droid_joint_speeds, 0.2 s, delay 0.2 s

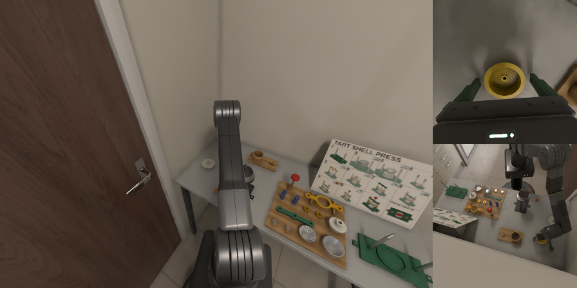R joints -16 71 49 0 60 6, 730 126 25, 0 0 -100, 17 -99 0, 110. Torso joints 508. Base. Camera -84 21 760, 75 18 -63, 24 -97 0

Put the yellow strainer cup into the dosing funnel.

[0.00, 0.00, 0.00, 0.00, 0.00, 0.00, 0.35, 0.000, 0.000, 0.000, 0.00]
